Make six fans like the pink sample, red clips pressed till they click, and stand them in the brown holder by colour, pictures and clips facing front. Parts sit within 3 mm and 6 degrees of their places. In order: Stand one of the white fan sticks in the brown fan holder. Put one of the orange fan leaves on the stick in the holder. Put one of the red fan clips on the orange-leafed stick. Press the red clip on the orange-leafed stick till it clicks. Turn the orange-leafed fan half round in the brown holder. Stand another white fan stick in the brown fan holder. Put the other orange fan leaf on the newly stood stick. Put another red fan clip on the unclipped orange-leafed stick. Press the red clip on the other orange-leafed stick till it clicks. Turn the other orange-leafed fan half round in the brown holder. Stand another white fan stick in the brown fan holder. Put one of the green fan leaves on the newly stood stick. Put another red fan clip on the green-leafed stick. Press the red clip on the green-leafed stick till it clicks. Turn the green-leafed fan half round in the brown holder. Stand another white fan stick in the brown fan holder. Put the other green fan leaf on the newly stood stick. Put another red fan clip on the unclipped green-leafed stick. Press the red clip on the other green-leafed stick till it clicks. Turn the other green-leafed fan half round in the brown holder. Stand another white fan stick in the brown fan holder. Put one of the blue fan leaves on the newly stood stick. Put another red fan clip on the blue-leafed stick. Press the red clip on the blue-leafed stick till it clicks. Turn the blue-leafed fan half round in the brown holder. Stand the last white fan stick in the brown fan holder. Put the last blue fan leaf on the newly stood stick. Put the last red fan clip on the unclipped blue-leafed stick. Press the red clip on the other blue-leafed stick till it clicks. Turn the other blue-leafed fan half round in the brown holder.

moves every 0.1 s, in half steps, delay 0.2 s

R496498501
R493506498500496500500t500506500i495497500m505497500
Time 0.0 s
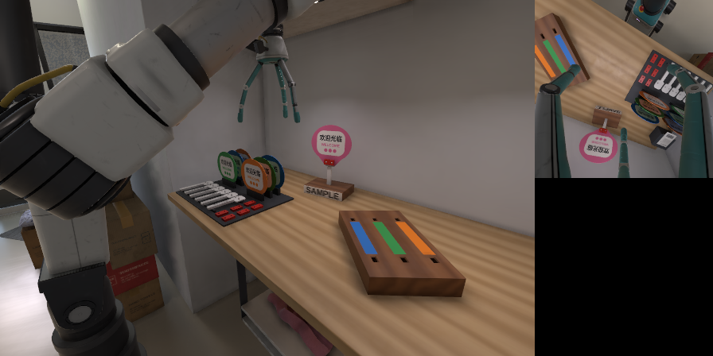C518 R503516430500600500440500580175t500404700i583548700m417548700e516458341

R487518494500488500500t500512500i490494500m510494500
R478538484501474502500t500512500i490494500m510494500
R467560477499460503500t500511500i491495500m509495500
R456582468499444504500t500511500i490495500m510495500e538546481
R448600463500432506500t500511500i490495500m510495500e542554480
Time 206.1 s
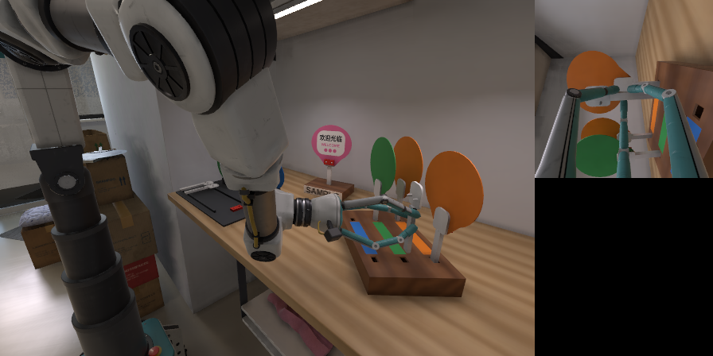C518 R570564361599508494496586551020t500484699i513507699m484509700e485489309

R492526484498492501500m504497499
R491526486498494501500
R494522494i499501500m503498499
R495520497
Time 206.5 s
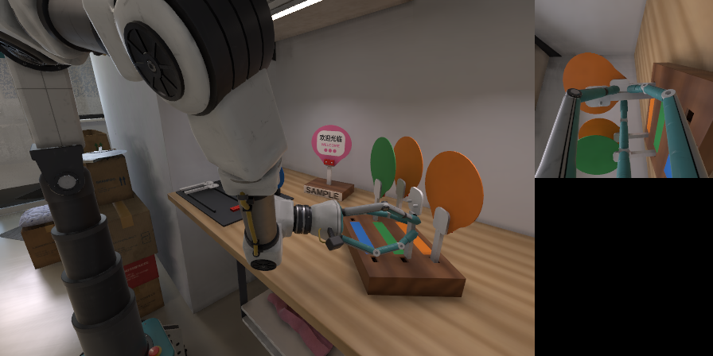C518 R569567359600508497495586551020t500484699i513506699m484509700e485490308

Rt500499500
hold
Rm503500499
R498500501t500501500i500501500
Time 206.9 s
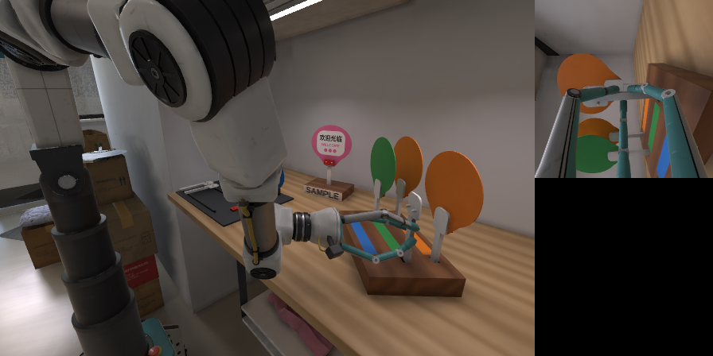C518 R569571359600508498494586550020t500483699i513506699m484508700e485491309

hold
R498498501m503499499
hold
hold
hold
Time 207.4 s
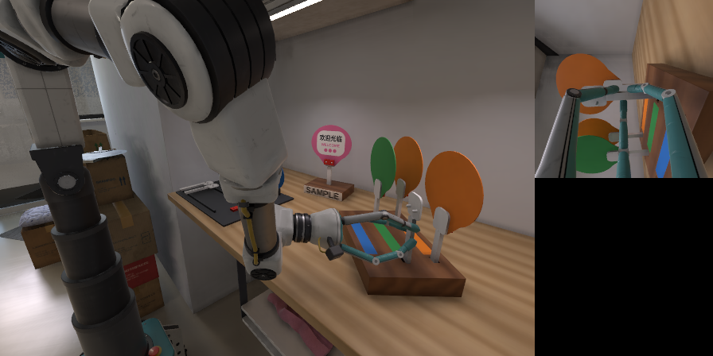C518 R569571359600508498494586550021t500483699i514506699m484508700e485492309

R498484501
R498474501
R498466501
R496468499
R496476501
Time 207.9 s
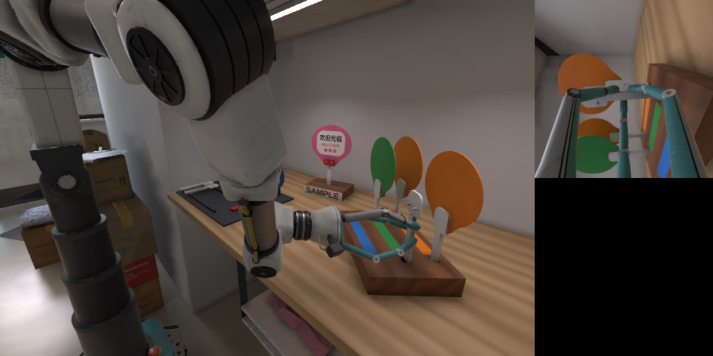C518 R569569359600509498494586550021t500483699i514507699m484509700e485491308

hold
hold
hold
hold
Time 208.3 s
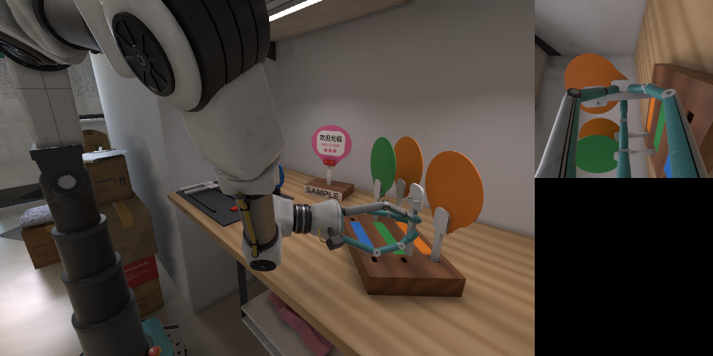C518 R569566359600509498494586550021t500483699i514507699m484509700e484489306

hold
hold
R496496499
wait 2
R494476502
R490458508499498503500
R475448527496494512500
R456454551493490523500
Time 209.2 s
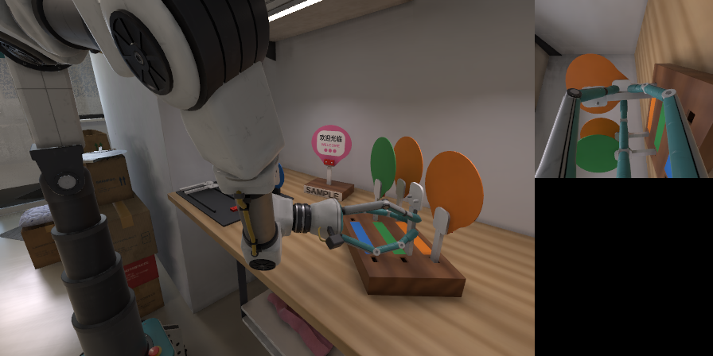C518 R568565359600509498494586550021t500483699i514507699m484509700e484488306

R432476582489486537500i499501500
R415496606484482547500
R404516625480476555500
R401524632480474559500e515494518
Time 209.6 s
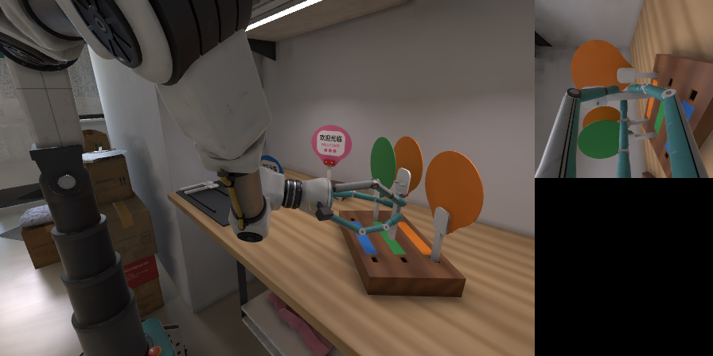C518 R562560367598522502480586546021t500483699i514507699m484509700e481483301

R397528635480474561500e525496532
R396526636480474561500e535498547
R389524634480476559500
R384520631481476557500
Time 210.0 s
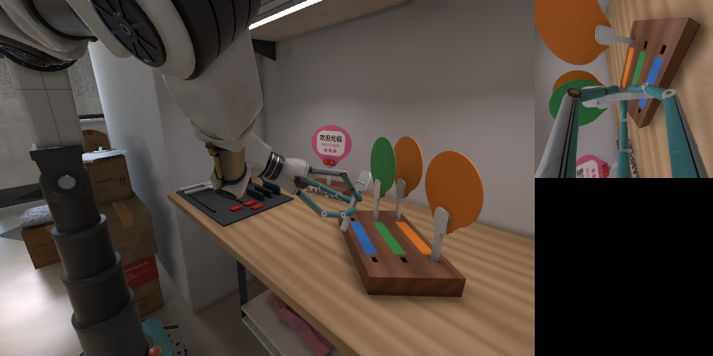C518 R546566388585552510448579532021t500483699i514507700m484509700e483482303

R377516625482478554500
R371514619482478552500
R365512614483480550500e549500602
R362512611482480548500e547496611
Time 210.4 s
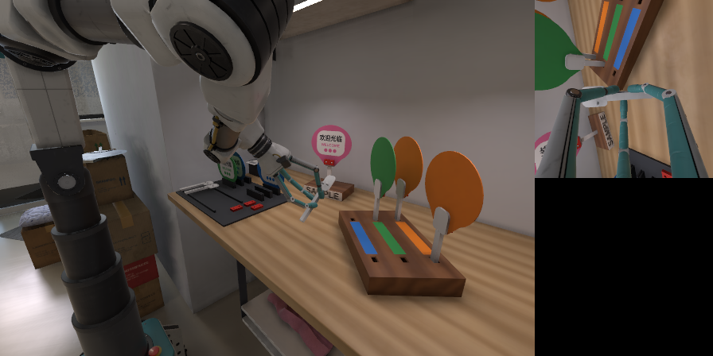C518 R527571409564576513423562517021t500483699i514507700m484509700e490483314

R361512607484482546500
R360510606484482546500
R358508604484482546500
R358508604484482546500
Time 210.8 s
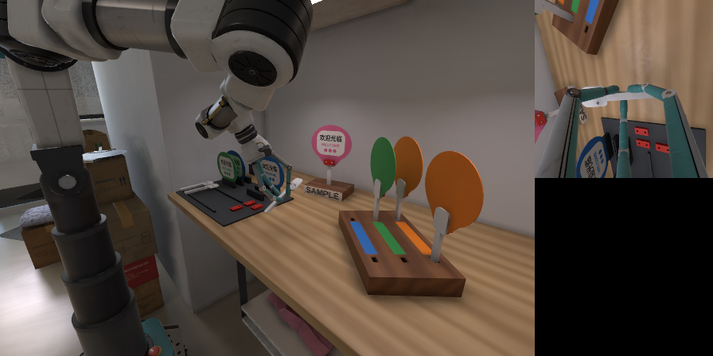C518 R505575426541590511409541503021t500483699i514507700m484509700e498484332

R358508604485484545500e515500634
R360508604485484545500
R365512602487484542500
R373518595486484540500
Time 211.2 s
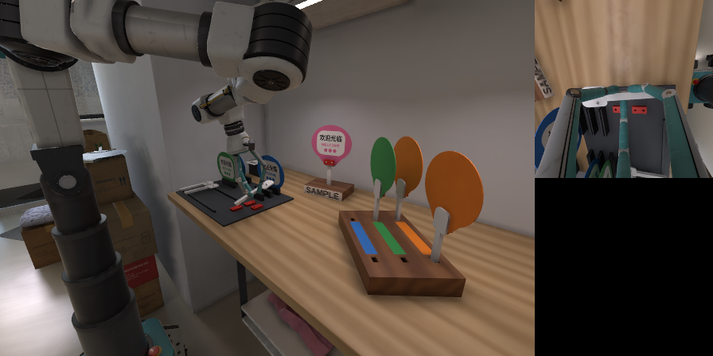C518 R481577442518598505402518492021t500483699i514507700m484509700e502485353

R397532578490486533500
R422546558492490526500
R454550532
R475546515
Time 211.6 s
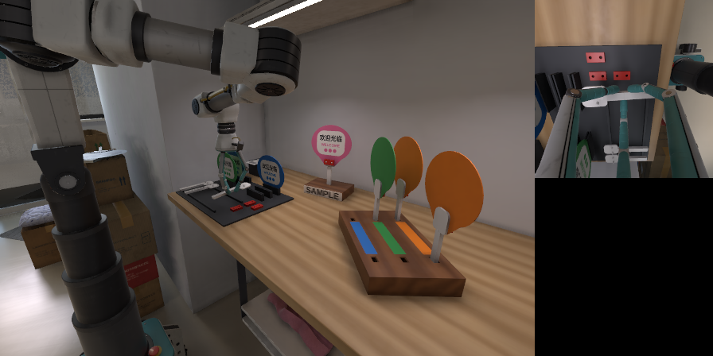C518 R461581456497600499401497483021t500483699i514507700m484509700e501487374

R489538504
R496534501
R498530501
R498526501
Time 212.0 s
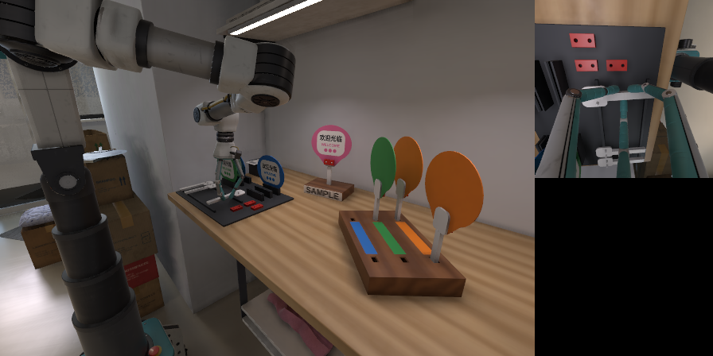C518 R457588459492600497402492482021t500483699i514507700m484509700e499492380

R498518501
hold
hold
hold
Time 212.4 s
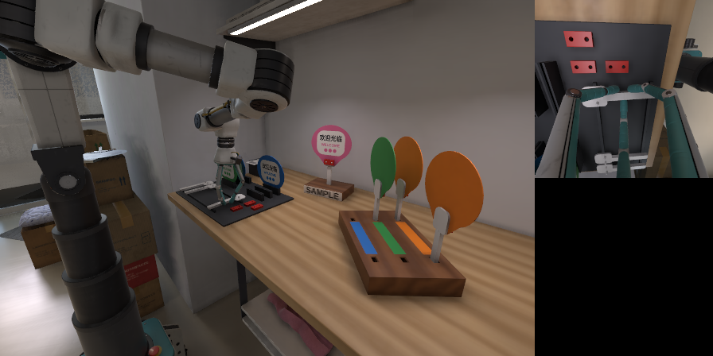C518 R457593459492600497402492482021t500483699i514507700m484509700e498495380

hold
hold
Rm502499500
Rm501500500
Rt500499500i501500500m499500500
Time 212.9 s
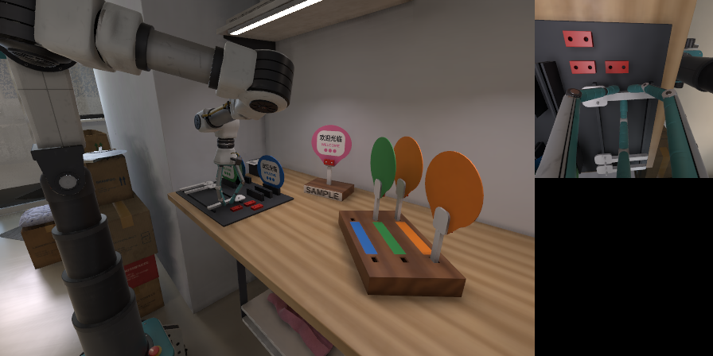C518 R457593459492600497402492482021t500483699i514507700m484509700e498495380

Rt500498500i502501500m499501500
Rt500497500m498501500
Rt500497500i503502500m498501500
Rt500496500i505503500m497502499
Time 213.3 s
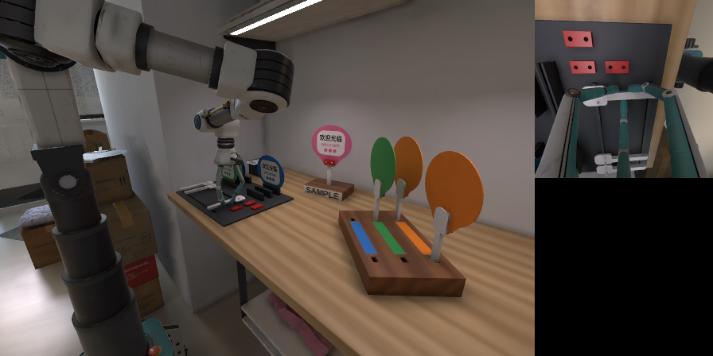C518 R457593459492600497402492482024t500482699i515507700m483510700e498495380

Ri504503500
hold
hold
hold
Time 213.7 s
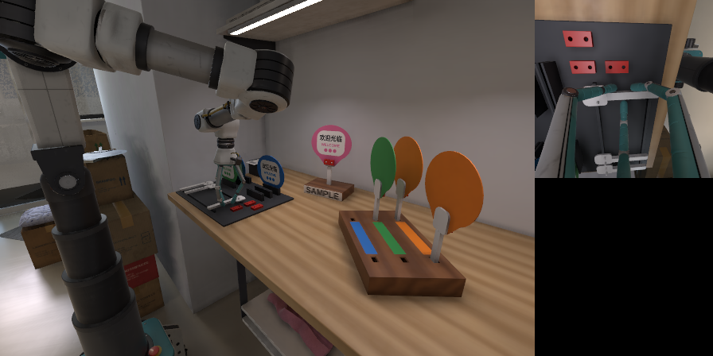C518 R457593459492600497402492482033t500477699i520511700m480512699e498495380

hold
R498476501
R498456501
R498440501e510464492
R498438501e509462497
R499446503498500501500
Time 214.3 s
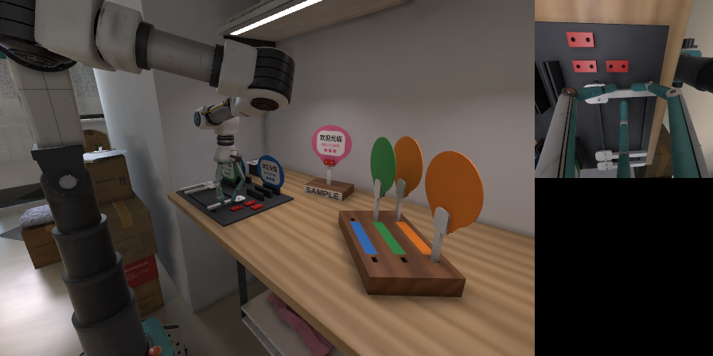C518 R457589459492600498402492482033t500477699i520511700m480512699e499494380

R502458506496500499500
R503466508
R503474509495500497500
R503492508
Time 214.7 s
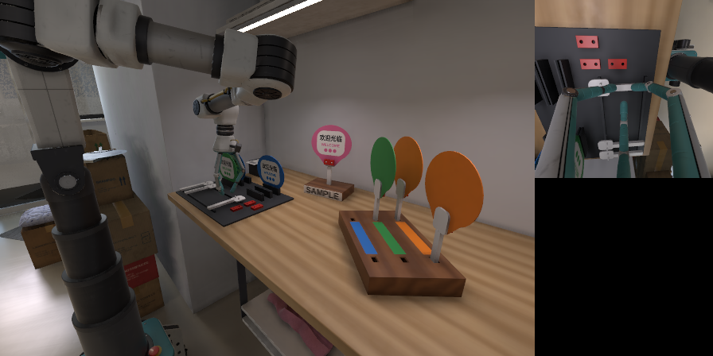C518 R457582459492600497402492482033t500477699i520511700m480512699e500489380

R501512504
R499528503
R498534501
R498526501
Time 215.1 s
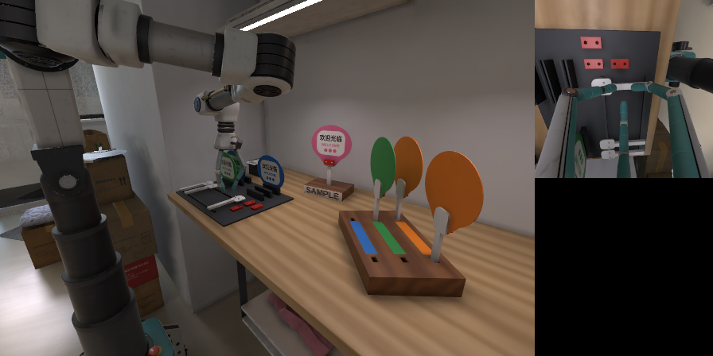C518 R458581460493600495402492482033t500477699i520511700m480512699e500487382

hold
hold
hold
hold
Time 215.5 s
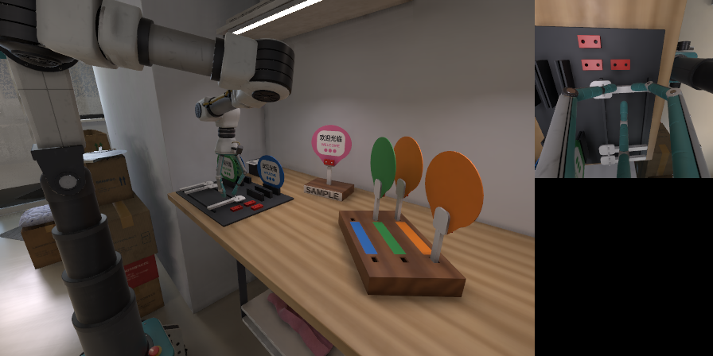C518 R459585460493600495402492482033t500477699i520511700m480512699e499490383

hold
hold
hold
hold
R498500501
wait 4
R496512499499498498500
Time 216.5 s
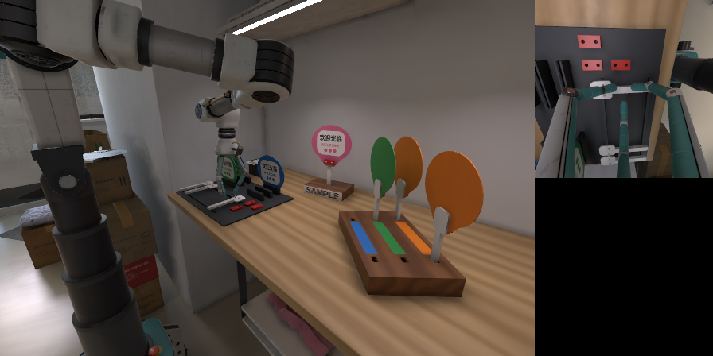C518 R459585460493600495402492482033t500477699i520511700m480512699e499490383

R497526499499496498500
R497536499
R497536499499496498500
R498532501
R497526499
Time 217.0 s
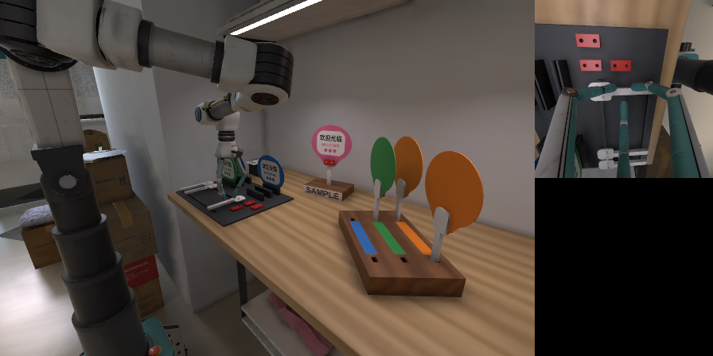C518 R459588460494600494402493481033t500477699i520511700m480512699e498492383

hold
R498508501500500500500
hold
hold
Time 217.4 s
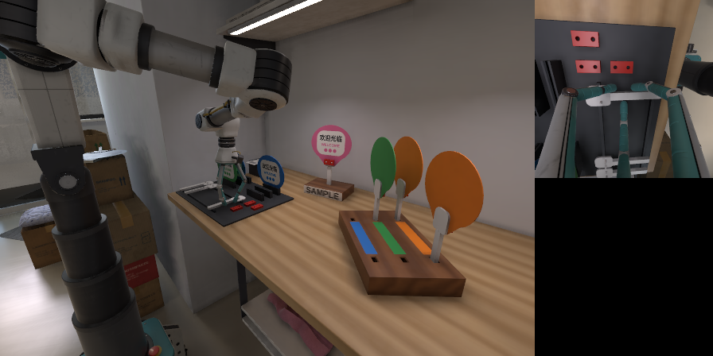C518 R459593460494600494402493480033t500477699i520511700m480512699e498494384

hold
Rt500502500i497499500m502499500
Rt500504500i495498500m504498500
Rt500504500
Rt500504500m504498500
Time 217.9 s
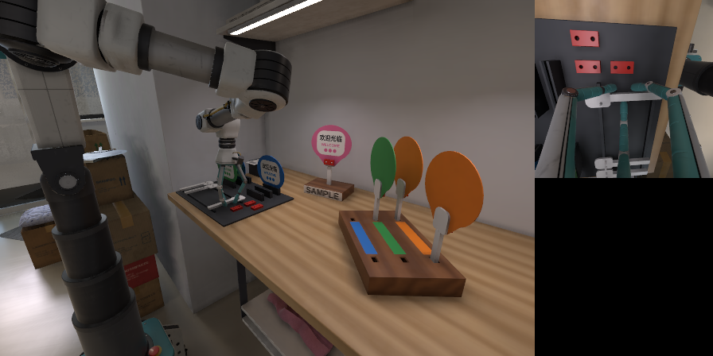C518 R459594460494600494402493480033t500478699i520511700m480512699e497495384

Rt500503499i495497498m504497499
Rt500507498i490494497m510494497
R497494499t500509497i487493495m512493495
R497478499i490496497
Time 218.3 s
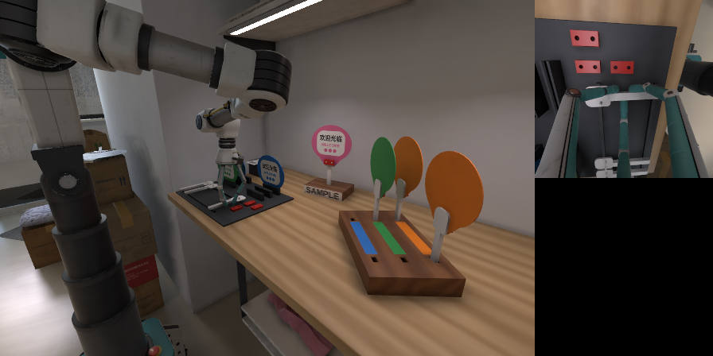C518 R459594460494600494402493480023t500483699i515509699m484509699e497495384

R497462499t500505499i493501499m511493497
R498452501t500501500i498506501m508494497
R496454501t500499501i499507501m506494498
R496466501t500498501i500506501m505495498
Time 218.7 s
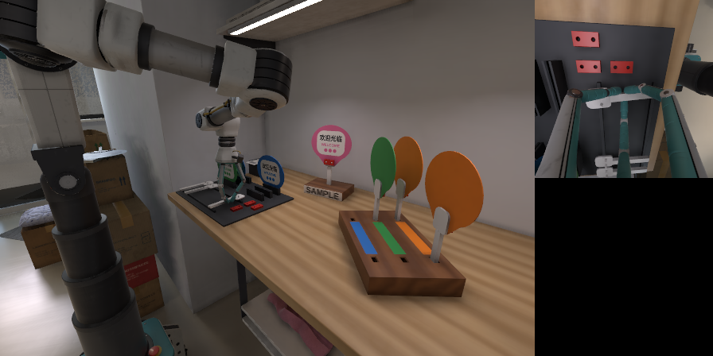C518 R459591460494600494402493480014t500488697i509502697m485509699e498494384

Rt500497501i501505501m504496499
Ri501501500m504499499
Ri500501500m504499499
Ri500501500m503499499
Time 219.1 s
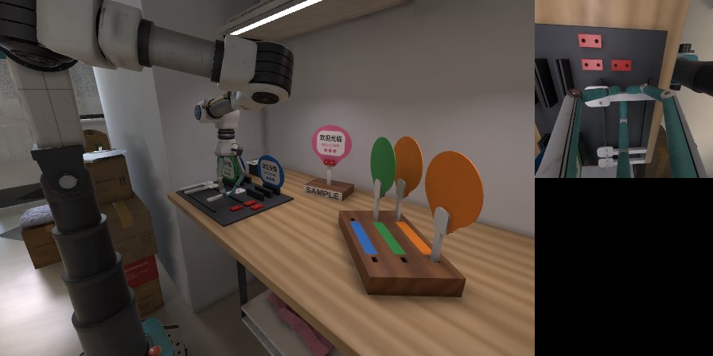C518 R459586460494600494402493480018t500486699i511506699m483508699e499491383

Rt500499500
R499488498i500502500
R501472496m502499499e506476494
R516458484502502493500t500501500i499500500m504498499e511468477
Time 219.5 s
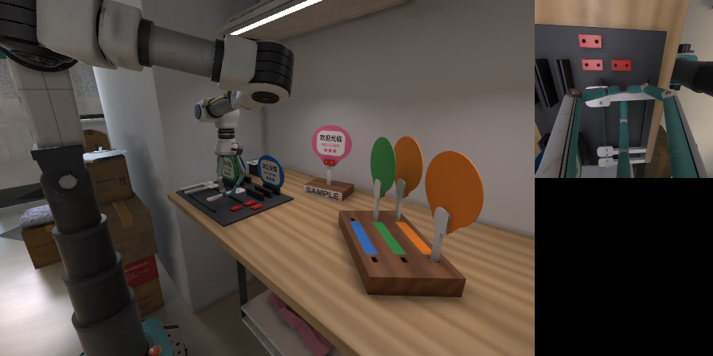C518 R459586460494600494402493480019t500485699i512506699m483509700e499491383

R539452466506506485500t500504499i495498499m507496498
R569460441508510474500t500505499i493497498m509495497
R596470420512514466500i494498498m508496498
R612480406515516461500t500501499i497500499m506497498
